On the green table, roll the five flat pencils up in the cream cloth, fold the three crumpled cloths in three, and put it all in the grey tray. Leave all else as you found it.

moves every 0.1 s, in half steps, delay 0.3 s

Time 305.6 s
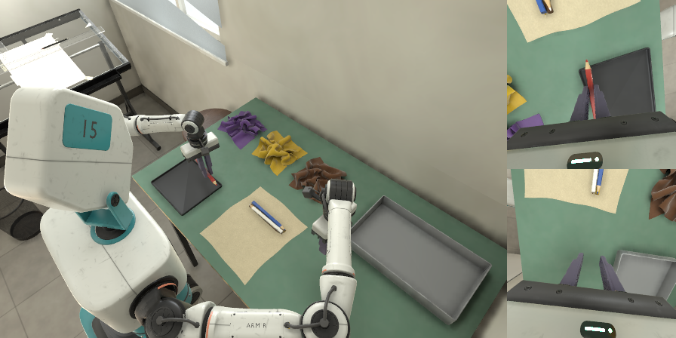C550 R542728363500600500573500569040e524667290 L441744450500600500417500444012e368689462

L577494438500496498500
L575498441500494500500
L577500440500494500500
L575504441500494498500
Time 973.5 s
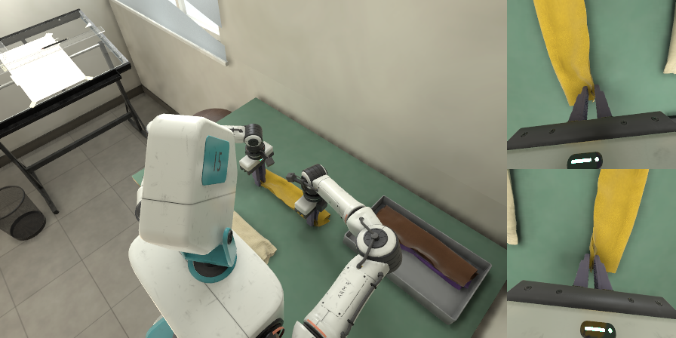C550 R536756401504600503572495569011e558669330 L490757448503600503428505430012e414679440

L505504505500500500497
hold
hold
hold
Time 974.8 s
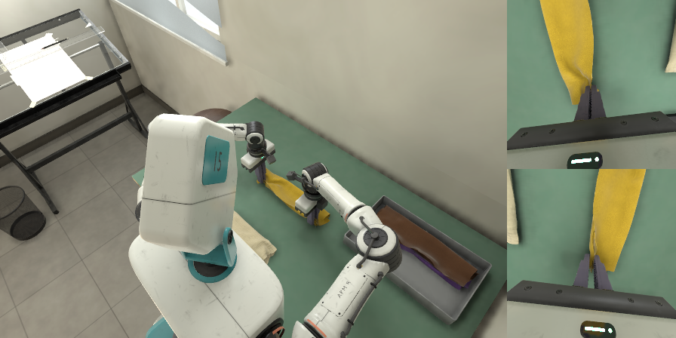C550 R536755401504600503572495569011e558669330 L491756450503600504428505431003e415678441

R509474511502500498500 L507472507
R511470511502500498500 L511470509502500498500
R509472511504500498500 L511474507504500498500
R507478507 L507480505
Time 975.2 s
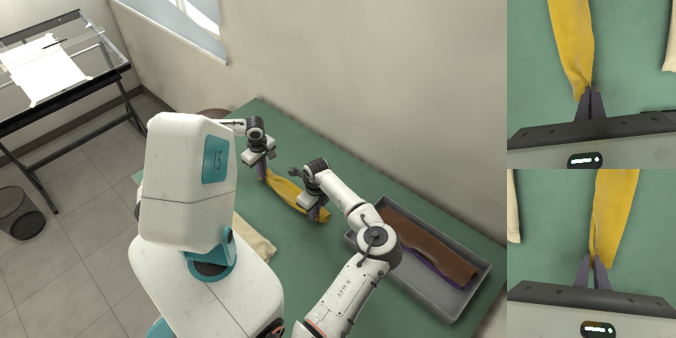C550 R537750403504600504572494569011e558667331 L493750451504600504428506431003e415676441

R505486505502500498500 L504486503502500498500
hold
hold
hold
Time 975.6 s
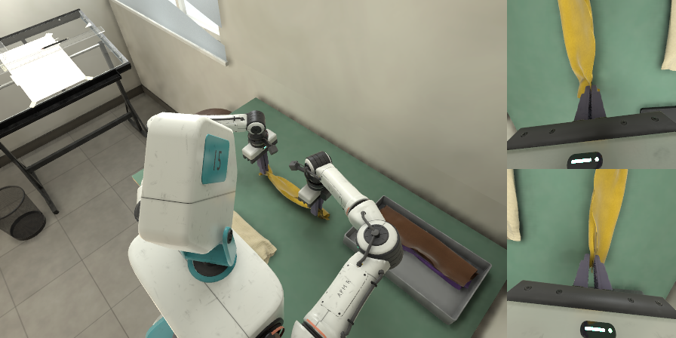C550 R539745405506600506572492569011e557664330 L495745452506600506428508431003e416674441

R504492500 L502492500
R508482501 L506482501
R512468503500498500500 L510468501
R517458504502498498500 L514458500500498500500
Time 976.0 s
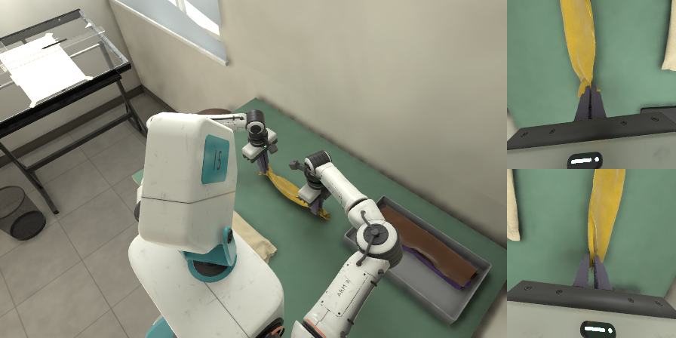C550 R539744405506600506572491569011e557664330 L495744452506600506429509431003e416674441

R523452503502498498500 L518452502
R527450503502498498500 L522450499502496498500
R527454503502498498500 L522454497
R526458501502496498500 L522458495502498498500
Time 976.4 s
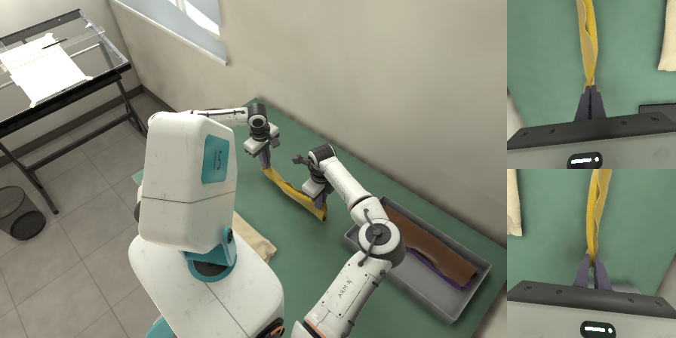C550 R542738406507600507571490570011e558661329 L497738453506600506429509430003e418672441

R532466498502496498500 L525466491500496498500
R538472495502496496500 L531472486500494498500e530482498
R545476491502496496500 L536474482502494498500e532476496
R551476486502494496500 L540476477504494498500e536480496
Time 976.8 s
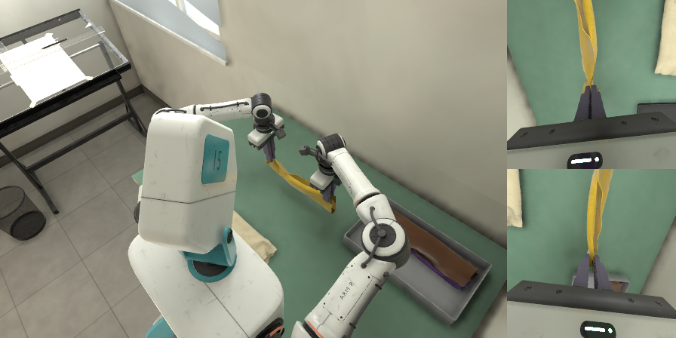C550 R549727406509599509569488572011e558657327 L502726452508599508431511429003e422669441

R552476484502494496500 L541478473502496498500
R546480484502496496500 L539480475502496498500
R535486488502496498500 L528486481500496498500
R523492493 L519492488500498498500
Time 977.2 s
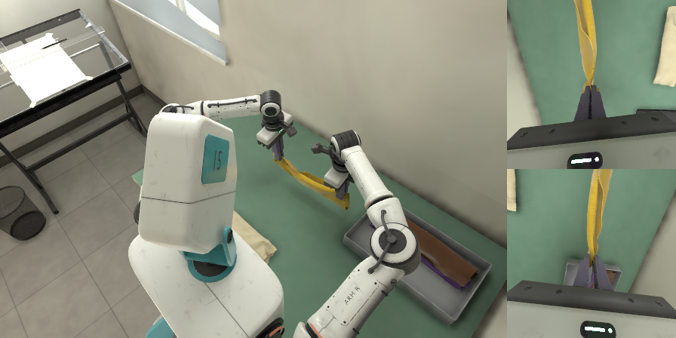C550 R558722404511599510566485574011e561654323 L509721448509599509434512426003e429664440

R512496497 L509496493500498498500
hold
L500500500
hold
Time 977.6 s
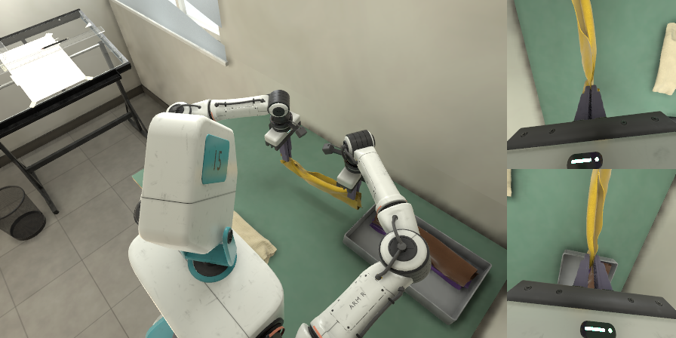C550 R566718401512599512563483575011e564653319 L516718443510599510436514424003e435663439

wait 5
B500500499
B497500490
B493500473
R502500498 L502498498 B489500456
L503498496 B486501445
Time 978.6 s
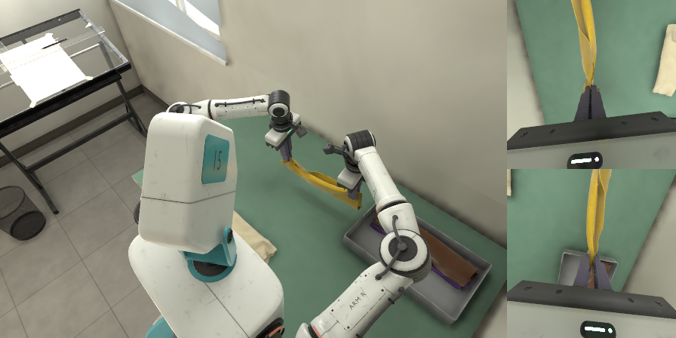C550 R566718401512599512564483575011e564653318 L516718443510599509436514424003e435663439

R502500498 B485501441
B486501444
B489501453
B493500469
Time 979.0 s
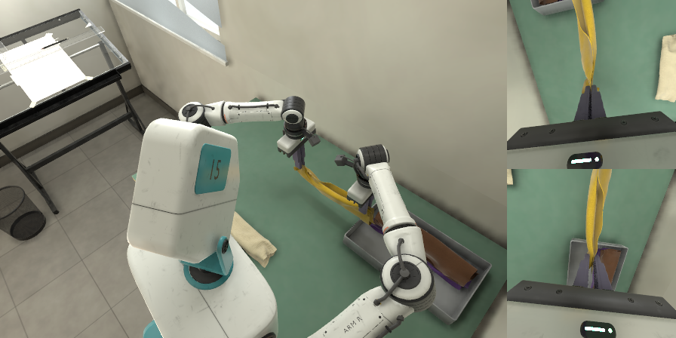C550 R573718384514599510572483567011e561653302 L529718432511599508428514432003e448663438

B497500487
R498500504 L498502504
hold
hold
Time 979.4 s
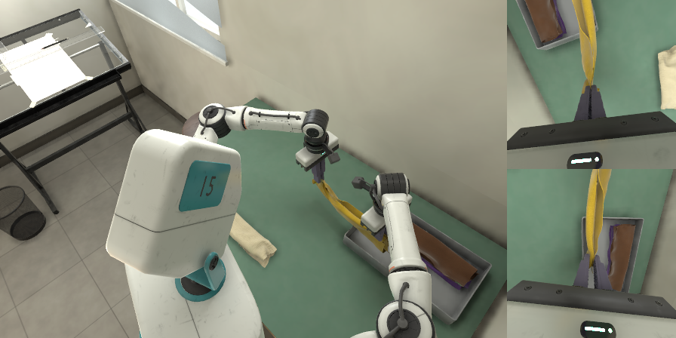C550 R579718364515598509581483556011e555653284 L541718417512599507419514443003e462663435

L500498498
hold
hold
hold
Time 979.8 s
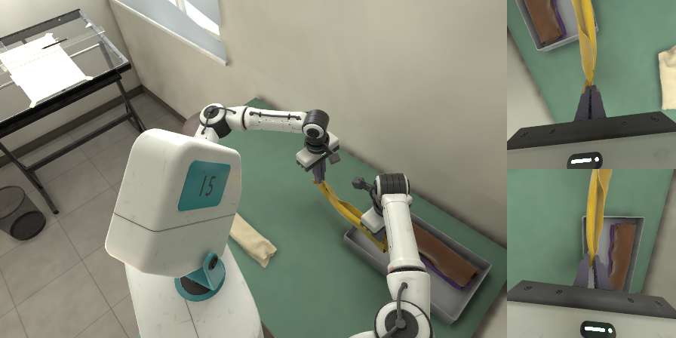C550 R578718364515599508581483556011e555653285 L541718418512599506419514443003e462663435

R510500499500500498500 L510500499502500498500
R524500497502498496500 L522500495504498498500
R542502495503498494500 L537502492505498495500
R560502493505498491500 L551502490507498493500
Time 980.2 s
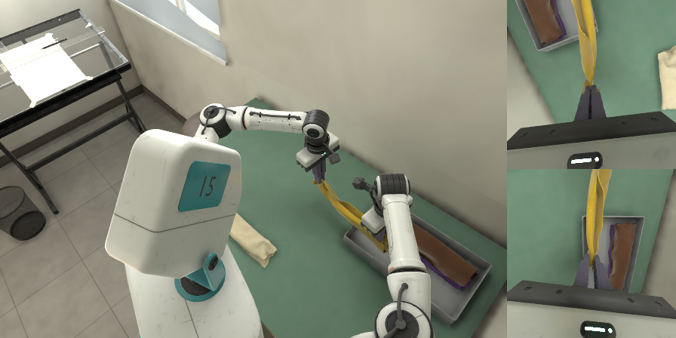C550 R579718364515598508581483556011e555653284 L542718417512599507419514443003e462663435

R571502491507496489500 L563502486509496491500
R579502491507496489500 L571502486511496489500
R585502490507496487500 L575504485511496489500
R585504490508496485500 L577504485510496487500
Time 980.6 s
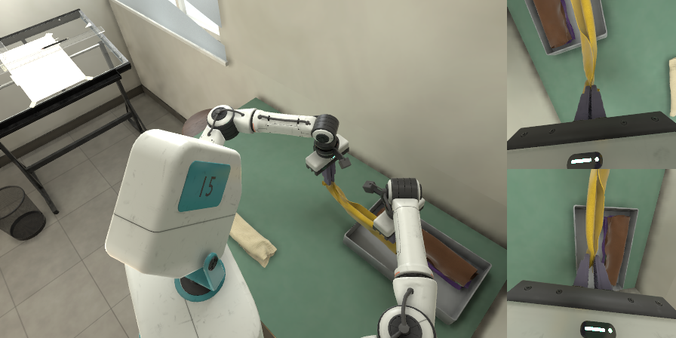C550 R589718363520597511579477557011e556654283 L551718415516598511420520443003e468662432

R579504491508498485500 L573504483510494487500e546494462
R575502491507498487500 L567504484510494487500
R571504491507496489504 L563502484510496487500
R568508492507496489500 L561508485511496489500
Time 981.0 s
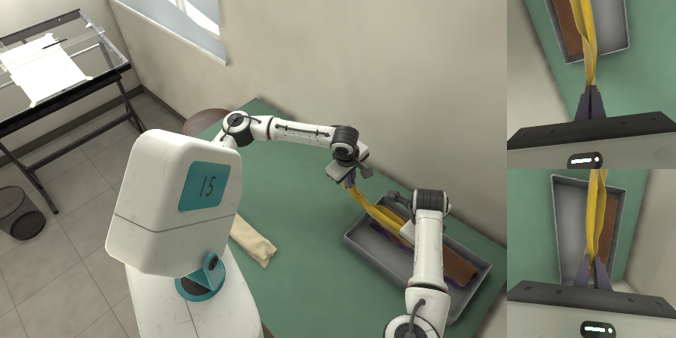C550 R608719360529594517574466558011e558658280 L567719412523595519425530442003e480662425

R571510491509496487500 L562510482510496487500
R573514491508496485504 L564514482510496487500
R571516489508496485500 L562516482510496487500
R567518490509496487504 L560518483510496487500
